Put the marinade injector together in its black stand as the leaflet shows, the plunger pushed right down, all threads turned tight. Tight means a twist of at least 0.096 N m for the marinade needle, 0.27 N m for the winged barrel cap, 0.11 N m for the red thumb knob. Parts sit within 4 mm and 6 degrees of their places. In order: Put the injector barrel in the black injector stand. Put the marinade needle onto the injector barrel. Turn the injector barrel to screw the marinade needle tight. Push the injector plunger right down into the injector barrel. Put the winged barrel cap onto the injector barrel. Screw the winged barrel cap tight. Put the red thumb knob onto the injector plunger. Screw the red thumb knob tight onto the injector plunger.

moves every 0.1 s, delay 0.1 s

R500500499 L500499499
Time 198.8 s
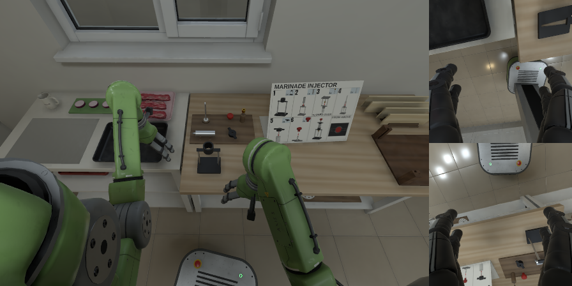C556 R527645296500600500402500522126t518426647i518574647m482574647r482426647e552610229 L442645341500600500598500478126t518574647i518426647m482426647r482574647e453607269

B500499502
B500495507
B499490514
B499485522
B499481529
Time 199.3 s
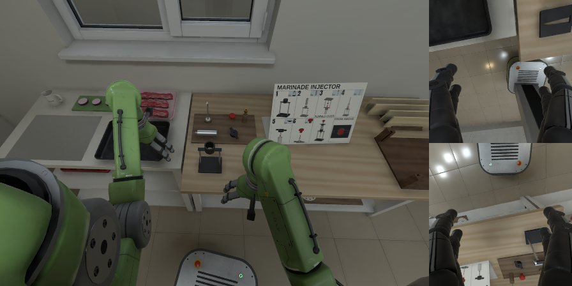C556 R527645296500600500402500522126t518426647i518574647m482574647r482426647e552610229 L443645341500600500598500478126t518574647i518426647m482426647r482574647e453607270

B499476536
B499472543
R501499499 B499468549
B499463555
B499459560
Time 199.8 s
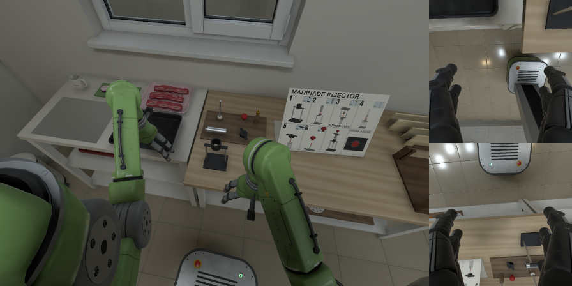C556 R527644296500600500402500522126t518426647i518574647m482574647r482426647e553609229 L443645341500600500598500478126t518574647i518426647m482426647r482574647e454607269

B500457565
B500454570
B500451574
B499448578
B500446581
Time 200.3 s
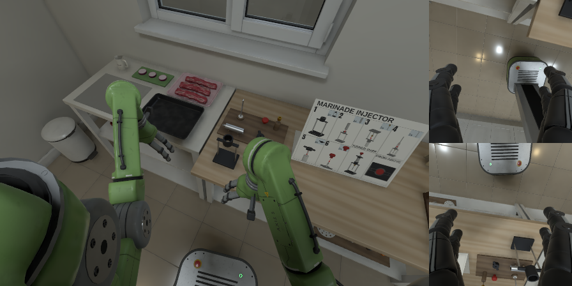C556 R527644296500600500402500522126t518426647i518574647m482574647r482426647e550609229 L442645341500600500598500478126t518574647i518426647m482426647r482574647e452607272

B500444583
B500444584
B500443586
L501500500 B501443586
B500443586
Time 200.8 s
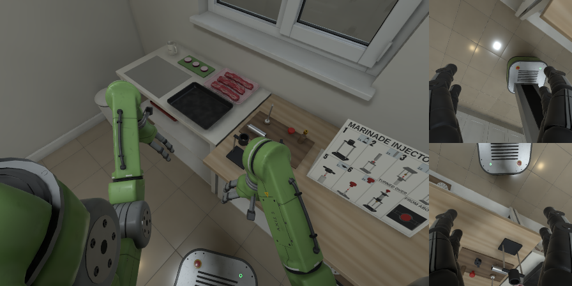C555 R527644297500600500402500522126t518426647i518574647m482574647r482426647e550610229 L442644341500600500598500478126t518574647i518426647m482426647r482574647e452607272

B500444585
B500444584
B500446581
B500448579
B500450576
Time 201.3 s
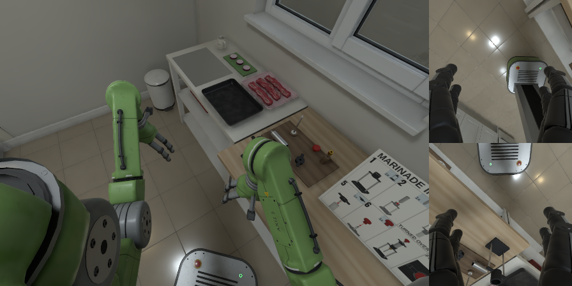C555 R526644297500600500402500522126t518426647i518574647m482574647r482426647e550610229 L442644341500600500598500478126t518574647i518426647m482426647r482574647e451607272

B500452571
B499455567
B499459562
B499462558
B499466551
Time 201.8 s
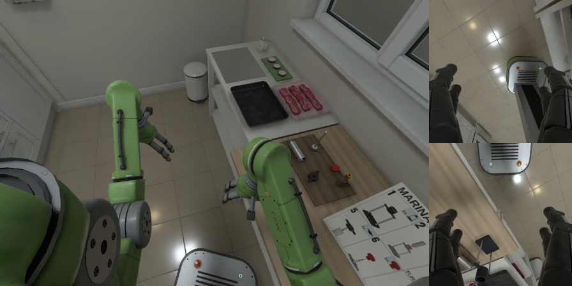C556 R526644297500600500402500522126t518426647i518574647m482574647r482426647e550609229 L442644341500600500598500478126t518574647i518426647m482426647r482574647e452607271

B499470545
B499475538
B499479532
B499484525
B500488517
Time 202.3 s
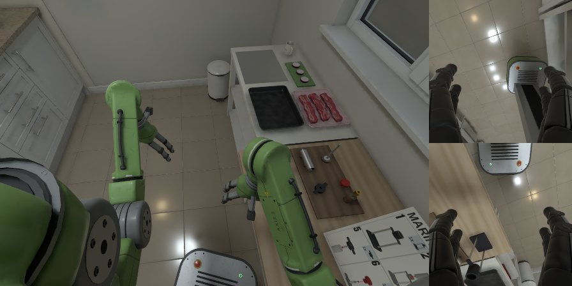C556 R526645297500600500402500522126t518426647i518574647m482574647r482426647e551609230 L442644341500600500598500478126t518574647i518426647m482426647r482574647e452607270

B500493510
hold
hold
hold
hold
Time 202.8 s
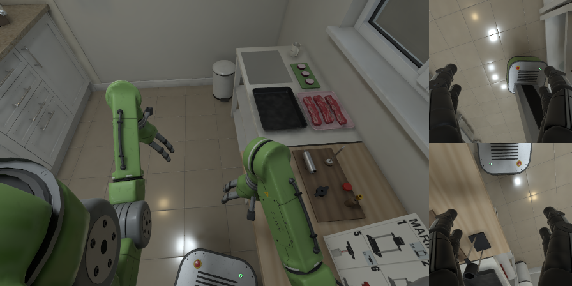C556 R527644296500600500402500522126t518426647i518574647m482574647r482426647e553609229 L442645341500600500598500478126t518574647i518426647m482426647r482574647e453607269

hold
hold
R506502502t500504500i500496500m500496500r500504500 L502499500t500495500i500505500m500505500r500495500
R513504507500499500500t500510500i500490500m500490500r500510500 L503499502t500490500i500510500m500510500r500490500
R525507515500498500500t500512500i500489500m500489500r500511500 L505499504t500488500i500512500m500512500r500488500
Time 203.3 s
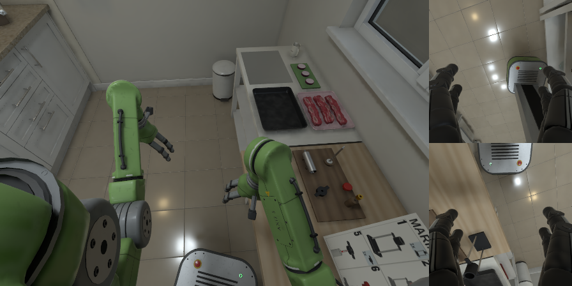C556 R529645298500600500402500521122t518431647i518569647m482569647r482431647e552610230 L443645342500600500598500478121t518569647i518431647m482431647r482569647e453607270

R536509522501496500500t500510500i500489500m500489500r500511500 L507499507t500490500i500511500m500511500r500489500
R546509528501494500500t500507500i500489500m500489500r500511500 L510499509t500493500i500511500m500511500r500489500
R553509532501492499500t500505500i500489500m500489500r500511500 L511498510t500495500i500511500m500511500r500489500
R556509534501492499500t500505500i500489500m500489500r500511500 L511499510t500495500i500510500m500510500r500490500
R556509535502492499500t500506500i500490500m500490500r500510500 L511499510t500494500i500504500m500504500r500496500
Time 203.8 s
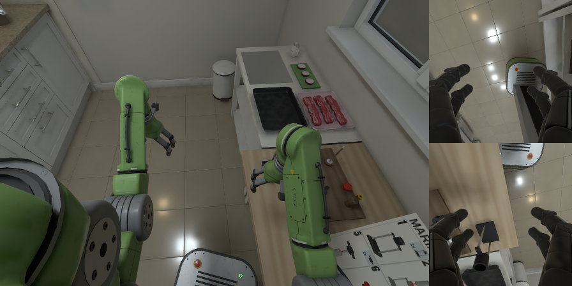C556 R556651315499600500400499509089t518445647i518550647m482550647r482450647e552612240 L448644347500600500598500478089t518555647i518450647m482450647r482550647e454606274

R556508534502491499500t500507500i500496500m500496500r500504500 L511498510t500493500i500503500m500503500r500497500
R555508533502492499500t500508500i500497500m500497500r500503500 L511498509t500501500i500506500m500506500r500494500
R554508533502493499500t500499500i500495500m500495500r500505500 L510498509t500491500i500521498m500521498r500479498
R553509532501493499500t500509500i500480498m500480498r500520498 L510498510t500498500i500501500m500501500r500500499
R551511531501494499500t500502500i500500499m500500499r500500499 L509498510t500497500i500495500m500495500r500505500
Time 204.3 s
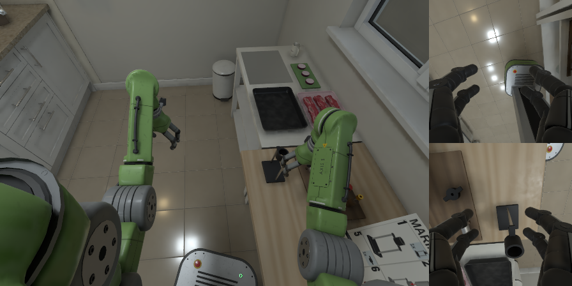C556 R581656332499600500400499496073t518451647i518540647m482540647r482460647e560611260 L453644353500600500598500478068t518547647i518463646m482463646r482538646e455604279

R550513531502496499500t500508499i500495499m500495499r500505499 L508499510
R548516530502497499500t500499499i500510500m500510500r500490500 L508499509i500495500m500495500
R546520529501498499500 L508498509501500500500r500502500
R542528527t500498500 L508499508
R536536523501501499500 L507499508
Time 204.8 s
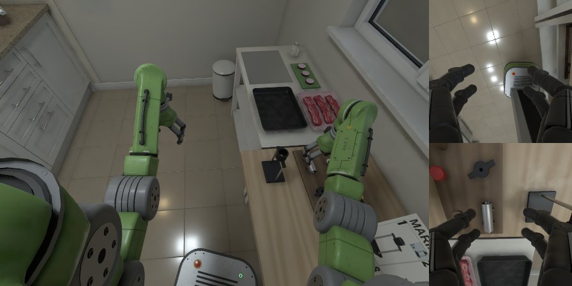C556 R608669349499600499400499491073t518455646i518544646m482544646r482456646e574608278 L458643358500600500598500479080t518548647i518452647m482452647r482548647e456603284

R524541515 L506498507
R512540508501502499500 L505498506
R504528502 L503499503
R500514500
R499505499 L500499499
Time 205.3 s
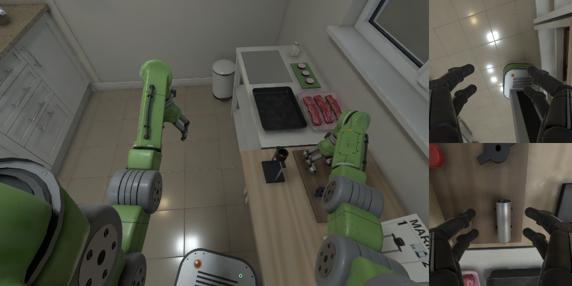C556 R613683352499600499400499493073t518455646i518545646m482545646r482455646e579609284 L459643361500600500598500479080t518548647i518452647m482452647r482548647e456602286

R498502499 L500499500
hold
hold
hold
hold
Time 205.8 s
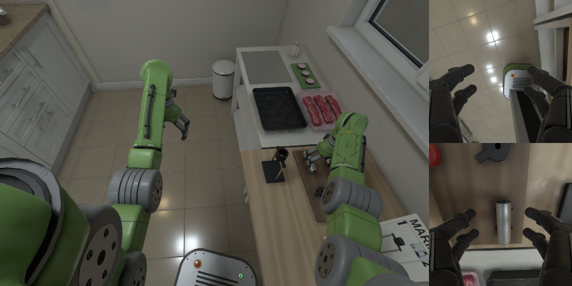C556 R613684352499600500400499493073t518455646i518545646m482545646r482455646e579610284 L460643361500600500598500479080t518548647i518452647m482452647r482548647e456602287

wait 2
L499499498
R499498498 L499499498
hold
L500499498
hold
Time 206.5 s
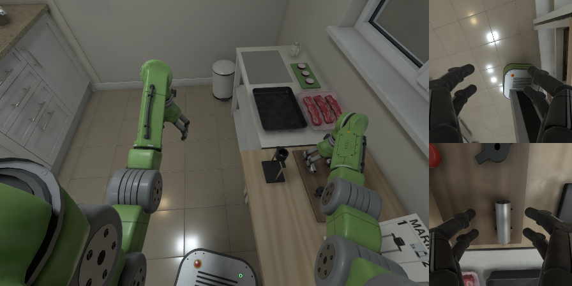C556 R613684352499600500400499493073t518455646i518545646m482545646r482455646e579610283 L460643361500600500598500479080t518548647i518452647m482452647r482548647e456602286

hold
R497513502500499499500t500506500i500494500m500494500r500506500
R494526505t500512500i500488500m500488500r500512500
R495529504t500512500i500488500m500488500r500512500
R497522502t500512500i500488500m500488500r500512500
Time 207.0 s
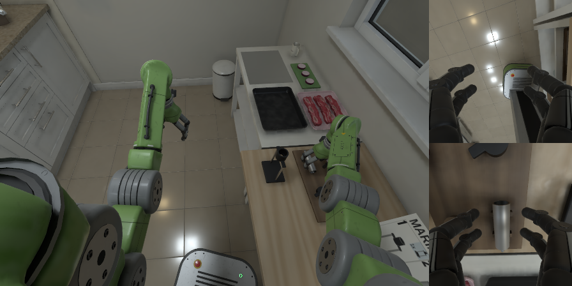C556 R611692354500600499400500492054t518465647i518536646m482536646r482464646e579610286 L460643361500600500598500479080t518548647i518452647m482452647r482548647e457602286

R498513500t500512500i500488500m500488500r500512500
R499505499t500512500i500489500m500489500r500512500
R500501498t500501500i500496500m500496500r500504500
R500500498501499500500t500504499i500494499m500494499r500506499
Rt500508498i500488497m500488497r500511497
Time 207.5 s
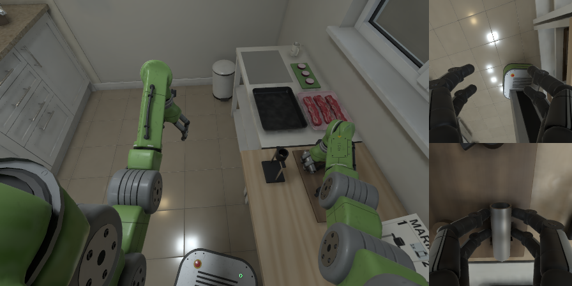C556 R611696354500600500400500491029t518478646i518523646m482523646r482477646e579611287 L460643361500600500598500479080t518548647i518452647m482452647r482548647e457602286

Rt500513496i500483495m500483495r500516495
R499499499
hold
R499498499
R499494499
R499489499
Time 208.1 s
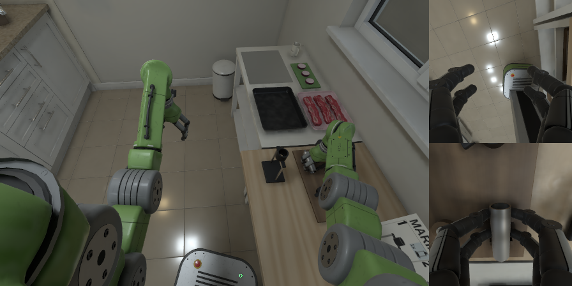C556 R611696354500600500400500491026t518479646i518521646m482521646r482479646e579611287 L460643361500600500598500479080t518548647i518452647m482452647r482548647e456602286

R498478499500498500500
R495466499499494500500
R485454503497484499500
R474447505494473498500
R467444505491465496500
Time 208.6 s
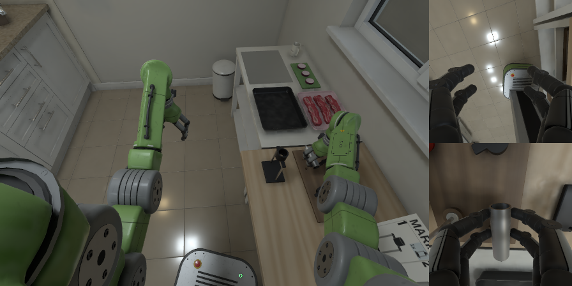C556 R607680355501600498403501475026t518479646i518521646m482521646r482479646e574608286 L459643361500600500598500479080t518548647i518452647m482452647r482548647e456602286

R464446505488462495500
R463450504486462491500
R463452502485463487500
R464456500485464483500
R465460498485466480500e462485503
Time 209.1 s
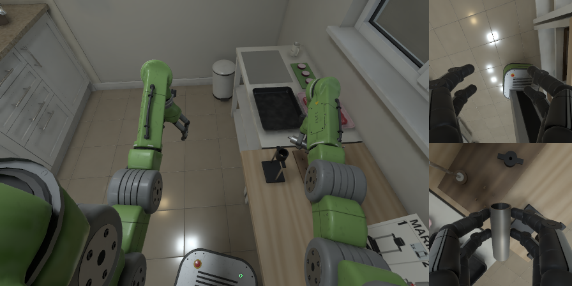C556 R588651357529594483445502416026t518479646i518521646m482521646r482479646e559593290 L460643361500600500598500479080t518548647i518452647m482452647r482548647e457602286

R467465496487469476500e462499496
R469469495489472473500e463506488
R472475493492475471500e466508482 Le500501502
R475479492494477468500
R478484491496479466500
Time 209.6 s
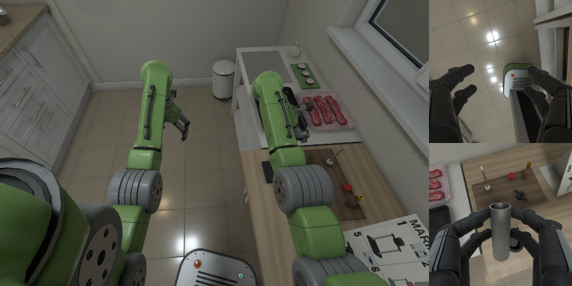C556 R575637355572570493489502401026t518479646i518521646m482521646r482479646e542597281 L460644361500600500598500479080t518548647i518452647m482452647r482548647e457603286

R480488490499481465500
R483494490502484465500
R486500490504486465500
R490507492504490471500
R494513494503493478500
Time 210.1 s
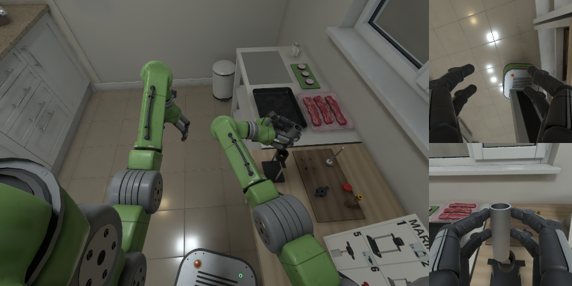C556 R566633351597512521521500402026t518479646i518521646m482521646r482479646e535609269 L460644361500600500598500479080t518548647i518452647m482452647r482548647e457603287

R498513497502497488500e498515499
R500509498501499495500e500511500
R500503499e500506500 Le500496501
hold
R501500498 L500499498
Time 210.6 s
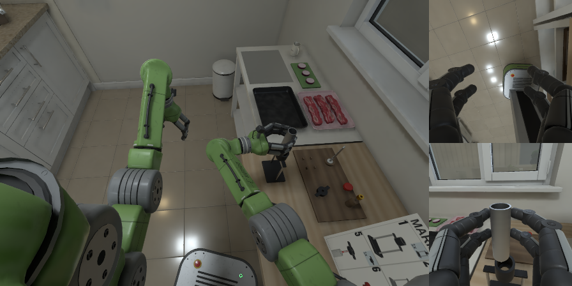C556 R565636350597500524524500403026t518479646i518521646m482521646r482479646e535613268 L460643361500600500598500479080t518548647i518452647m482452647r482548647e457601286

R501500498
hold
hold
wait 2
R502499499
hold
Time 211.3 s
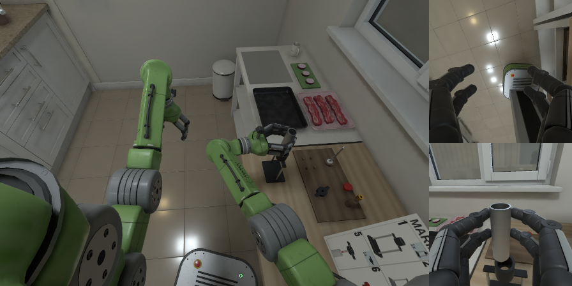C556 R566636351597500524524500403026t518479646i518521646m482521646r482479646e535613268 L460643361500600500598500479080t518548647i518452647m482452647r482548647e457602286

hold
hold
R501502497
R502504495
R503504495
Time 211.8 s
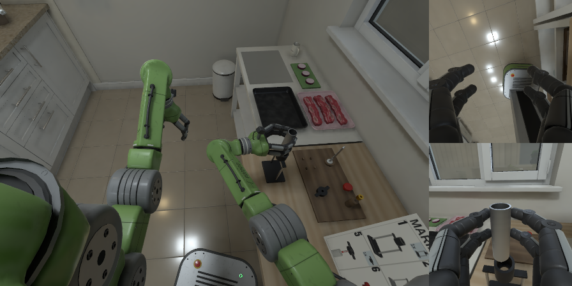C556 R566637350597500524524500403026t518479646i518521646m482521646r482479646e535613268 L460643361500600500598500479080t518548647i518452647m482452647r482548647e457602286

R503504495
R502508496
R501512498
R500511499
R500508499
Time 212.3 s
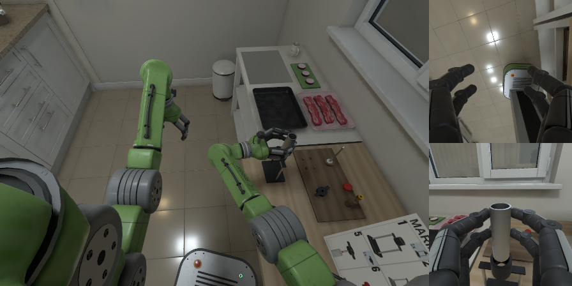C556 R567642349597500524524499403026t518479646i518521646m482521646r482479646e535615268 L460643361500600500598500479080t518548647i518452647m482452647r482548647e457602287

R500505499500500501500
R501504498
R501502498
hold
hold
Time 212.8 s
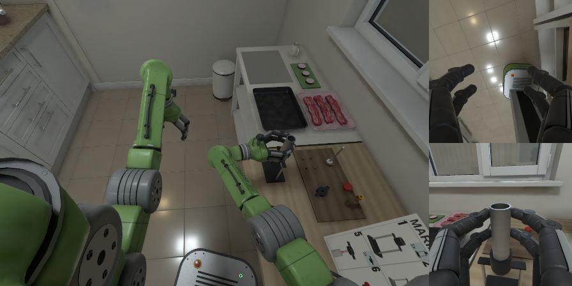C556 R567644349597501524524500403026t518479646i518521646m482521646r482479646e535615268 L460643361500600500598500479080t518548647i518452647m482452647r482548647e457602286

R500504499t500512496i500483494m500484494r500516494
R500509499t500513495i500482493m500482493r500518493
R501511499
R501510499
R501508498
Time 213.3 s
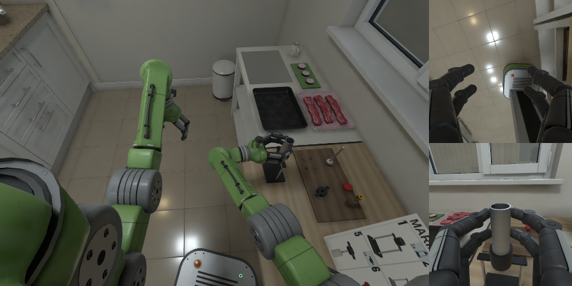C556 R567649349597501523523499403026t518479646i518521646m482521646r482479646e534616270 L460643361500600500598500479080t518548647i518452647m482452647r482548647e457602286

R500505498
hold
hold
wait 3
L502499499
hold
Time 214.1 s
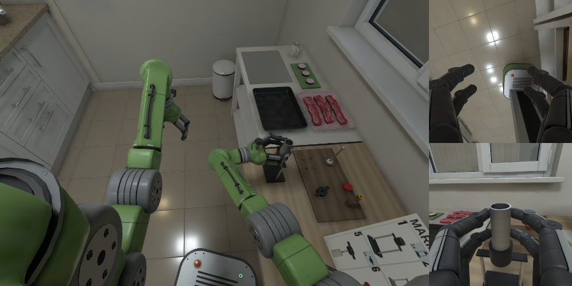C556 R567650349597501524524500403026t518479646i518521646m482521646r482479646e534617270 L460643361500600500598500479080t518548647i518452647m482452647r482548647e457602287

hold
hold
R501500499500499500500t500507498i500490497m500491497r500509497
Rt500501500i500499500m500499500r500501500
R501499499500499500500t500499500i500501500m500501500r500499500
Rt500498500i500501500m500501500r500499500
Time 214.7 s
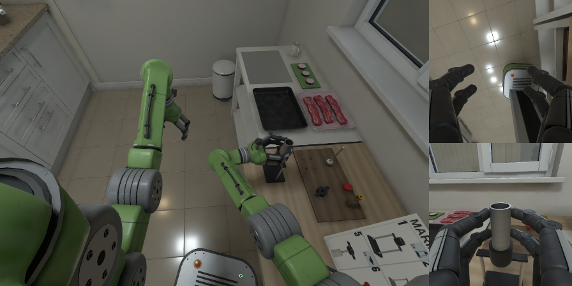C556 R567650349597501525525499403028t518478646i518523646m482523646r482478646e534617269 L460643361500600500598500479080t518548647i518452647m482452647r482548647e457602287

Rt500498500i500502500m500502500r500498500
Rt500498500i500502500m500502500r500498500
Rt500492500i500509500m500509500r500491500
Rt500490500i500509500m500509500r500491500
R500499498r500492500
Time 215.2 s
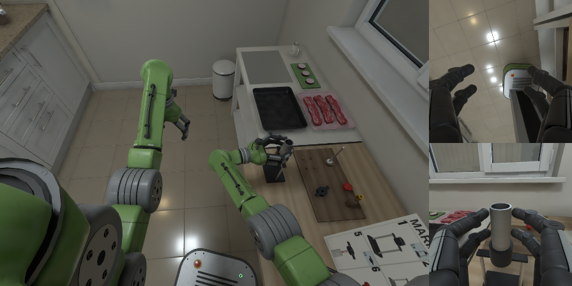C556 R567650349597501525525499403044t518470646i518530646m482530646r482470646e534617269 L460643361500600500598500479080t518548647i518452647m482452647r482548647e457602287

Rm500504500
Ri500502500
R497500498t500496500i500505500m500505500r500495500
R492500497t500496500
R483499495
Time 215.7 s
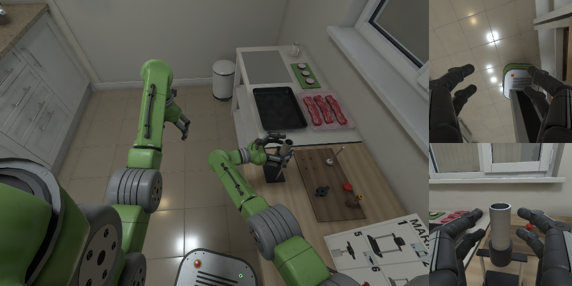C556 R566650349597501525525499403054t518464646i518535646m482535646r482465646e534617269 L460643361500600500598500479080t518548647i518452647m482452647r482548647e457602287

R474499491e489500501
R478503475499506505500e491501494
R489508456498514511500
R509511448498516514500
R528513450499515515500
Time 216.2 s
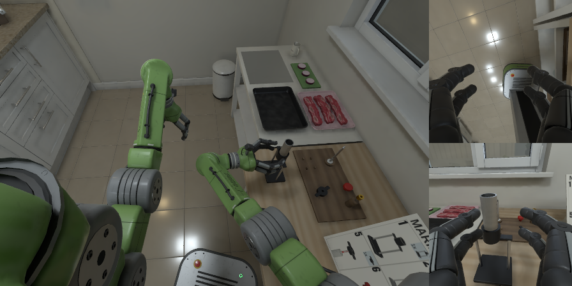C556 R559653333598513511512500401059t518462646i518538646m482537646r482462646e533616263 L460643361500600500598500479080t518548647i518452647m482452647r482548647e457601286

R542514457499512515500
R549515463500510514500
R554516468500506513500
R557516472500503512500
R560518478501500511500
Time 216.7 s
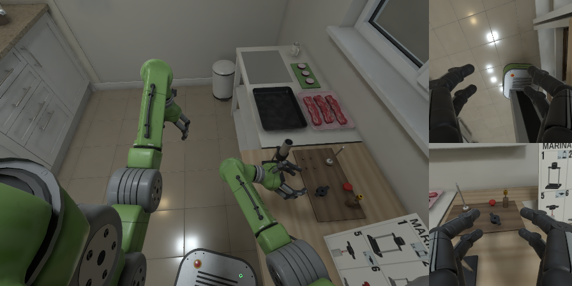C556 R583662315592538498498499400059t518462646i518538646m482537646r482462646e547621244 L460643361500600500598500479080t518548647i518452647m482452647r482548647e457601287

R564519483501497511500
R565521489501495509500
R563523494501494507500
R557524498501495505500
R550523501501497503500
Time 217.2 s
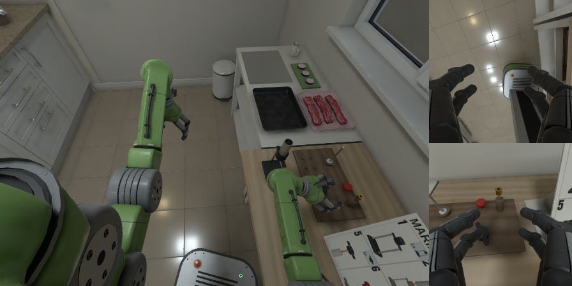C556 R616674311585552504505500400059t518462646i518538646m482538646r482462646e552625234 L460643361500600500598500479080t518548647i518452647m482452647r482548647e457601287

R535517501500498501500
R519509500
R508503499
hold
R501500499
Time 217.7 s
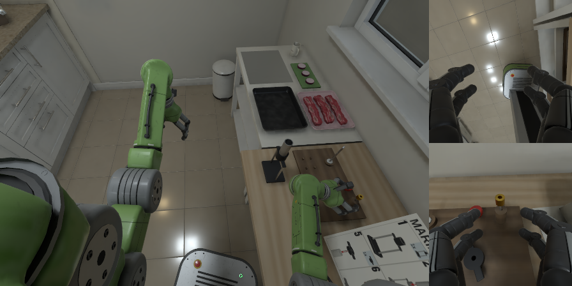C556 R626679311585553505506499400059t518462646i518538646m482538646r482462646e553627236 L460643361500600500598500479080t518548647i518452647m482452647r482548647e457601287

hold
hold
R500499499
R501499499t500501500i500499500m500499500r500501500
R509504499t500507500i500493500m500493500r500507500
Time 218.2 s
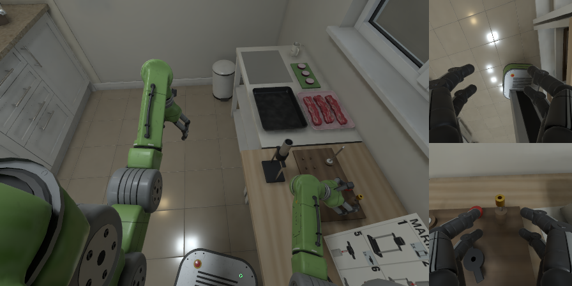C556 R626679311585553505506500400059t518463646i518538646m482537646r482462646e553627236 L460643361500600500598500479080t518548647i518452647m482452647r482548647e457601287

R520509500501500500500t500512500i500488500m500488500r500512500
R523511500t500512500i500488500m500488500r500512500
R520510500t500512500i500489500m500489500r500511500
R513507500t500512500i500489500m500489500r500511500
R506503499t500512500i500489500m500489500r500511500
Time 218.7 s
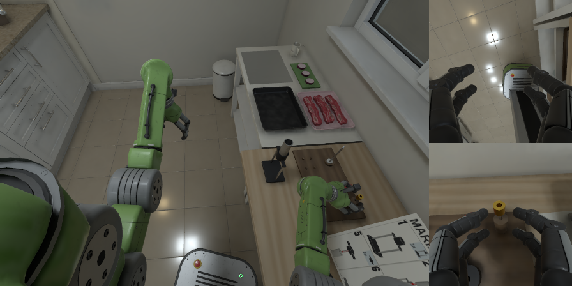C556 R636684312585553505506500400026t518480647i518522646m482522646r482478646e555629240 L460643361500600500598500479080t518548647i518452647m482452647r482548647e457601287

R501500499t500505500i500490500m500490500r500510500
Rt500504500i500496500m500496500r500504500
Rt500501499i500499499
Rt500510496i500488495m500490496r500510496
Rt500518491i500474488m500478489r500522489
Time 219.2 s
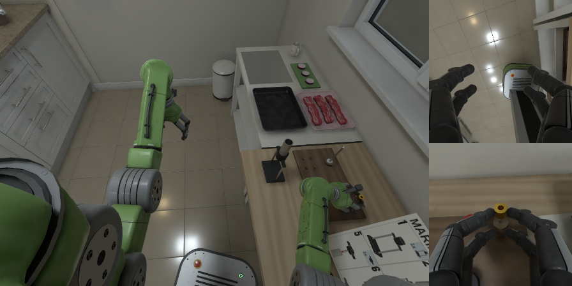C556 R636685312585553506506500400016t518485647i518518647m482514646r482486646e556629240 L460643361500600500598500479080t518548647i518452647m482452647r482548647e457601287

Rt500523489i500468484m500472485r500527485
Rt500520490i500470484m500481489r500519489
Rt500520491i500471486m500483491r500517491
Rt500518492i500472487m500484492r500516492
Ri500473487m500485492r500515492
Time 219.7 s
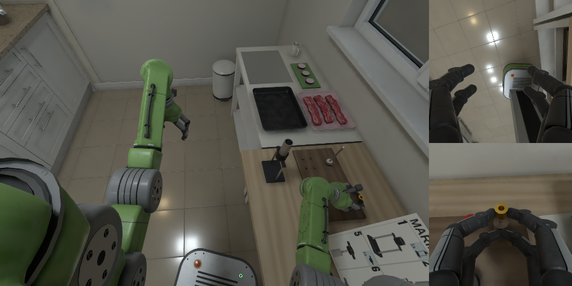C556 R636685312585553506506500400012t518487646i518516646m482505642r482495642e555629240 L460643361500600500598500479080t518548647i518452647m482452647r482548647e457601287

Rt500517492i500474488m500486493r500514493
R499500500t500516493i500476489m500488494r500513494
Rt500515493r500512494
Ri500477490m500489495r500511495
Rt500514494
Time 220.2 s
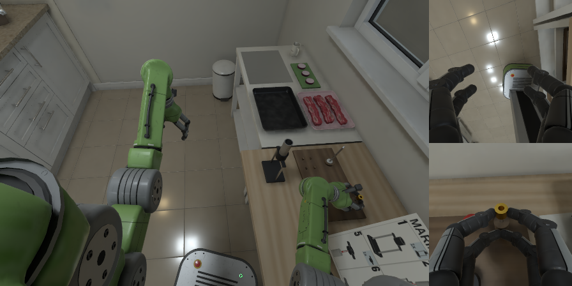C556 R636685312585553506506500400013t518487646i518516646m482505643r482494643e555629240 L460643361500600500598500479080t518548647i518452647m482452647r482548647e457601287

Ri500478491m500490495r500510495
R500498499i500479491 L502499499t500495500i500504500m500504500r500495500
R500494499 L507498498t500490500i500510500m500510500r500490500
R500487499t500513494m500491495 L515497497500501500500t500489500i500512500m500512500r500488500
R500478499r500509496 L526495496500502500500t500490500i500512500m500512500r500488500
R499469499 L537491496500503500500t500499500i500502500m500502500r500498500
R495460499 L545488496500504500500t500494499i500509499m500509499r500491499
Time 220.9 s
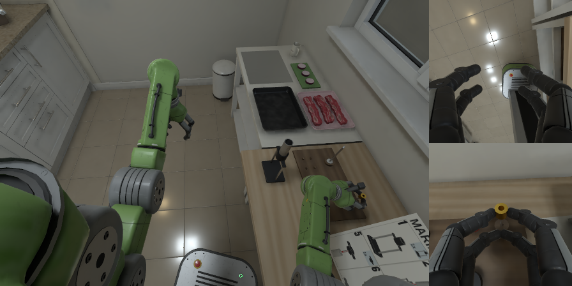C556 R636678312585553506506500400013t518487646i518516646m482506643r482494643e555627238 L468641360500600500597500477055t518535647i518465647m482465647r482535647e460599287

R484459500500501500500 L549487497500505500500i500504500m500504500r500497500e518492507
R462467501500502500500 L551486496500507499500i500507499m500507499r500494499
R444479503500503499500 L551485496500507499500t500499500i500501500m500501500r500500501
R436489504499503499500 L550485496500507499500i500499500m500499500
R434496507499503499500 L550485496500508499500r500501500
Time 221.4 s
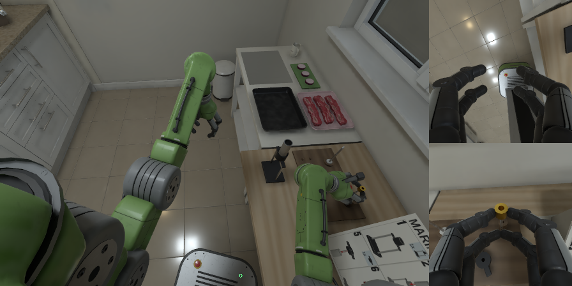C556 R618662313585552504504501400013t518487646i518516646m482506643r482494643e552623234 L495635359499600500594501466045t518531646i518471646m482471646r482531647e471593290

R434502509 L550485495500509499500
R434505512500502500500 L550485495501509499500
R434508514 L550485494501509499500
R434510517 L549487493500509499500
R436512519 L549487493500509499500
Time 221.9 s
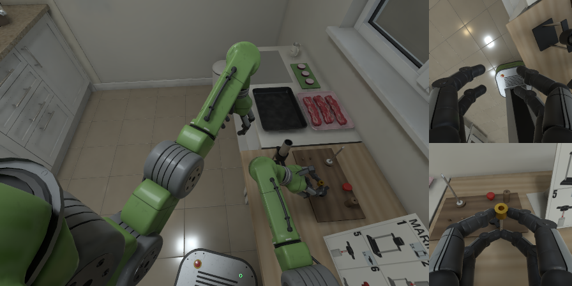C556 R580665319586551502502500400013t518487646i518516646m482506643r482494643e547621245 L524627357499600500587501450046t518531646i518469646m482469646r482531646e484585295

R439513522 L549488492500509499500
R444515524 L549490491500509499500
R450515526500499501500 L548492491501510499500
R457516528500498502500 L548495490501510499500
R464517530500497502500 L546500489501509499500
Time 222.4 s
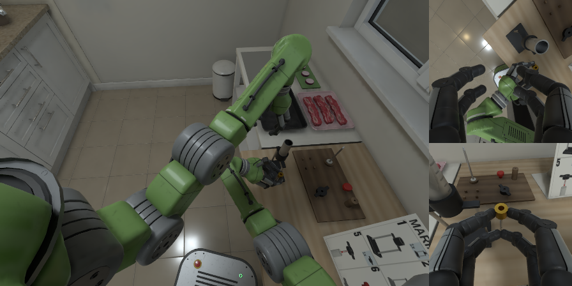C556 R552673332586551502503500400013t518487646i518516646m482506643r482494643e533619265 L551623353499600500576500436046t518531646i518469646m482469646r482531646e499577298

R474517533501496502500 L544507489500509499500
R488516532501496502500 L537516490500508499500
R509513527501496502500e495496516 L525526493501506499500e516520501
R521509519 L514528495
R519504508 L505520497501501499500
